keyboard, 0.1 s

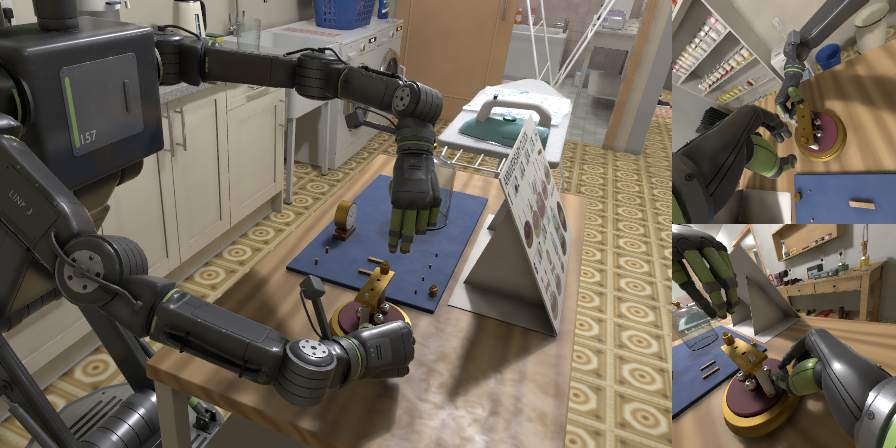R 111 552 679, 10 54 84, 98 -21 1, 0, tips 18 37 124, 16 57 126, 6 44 75, -10 40 66, -21 39 59. L 129 439 778, 1 100 0, 5 0 100, 26, tips 15 -26 124, 24 -67 126, 6 -67 125, -10 -40 66, -22 -39 60. Base. Camera 596, 3 47 88, 100 -6 0

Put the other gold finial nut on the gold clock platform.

R> z5 L> d4 f2 w3 q4
